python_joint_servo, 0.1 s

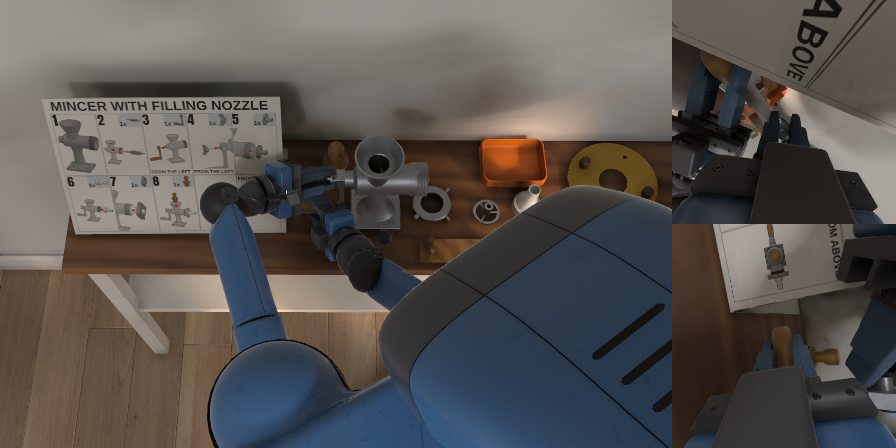R joints -39 7 76 -43 -29 -25, 573 89 45, 85 26 -46, 50 -11 86, 26. L joints 6 14 81 64 -82 47, 583 66 137, 26 -87 -42, 68 -15 72, 17. Torso joints 696. Base. Camera -56 197 1424, 39 -9 -92, -21 -98 1
right.servo_j([-0.684, 0.121, 1.325, -0.758, -0.510, -0.445])
right.gripper.move(0.026)
left.servo_j([0.096, 0.253, 1.416, 1.110, -1.435, 0.824])
left.gripper.move(0.017)
torso.move(0.696)
base.move(0.000, 0.000, 0.000)

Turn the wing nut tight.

right.servo_j([-0.673, 0.110, 1.447, -0.407, -0.687, -0.696])
right.gripper.move(0.000)
left.servo_j([0.107, 0.221, 1.408, 1.194, -1.368, 0.656])
left.gripper.move(0.000)
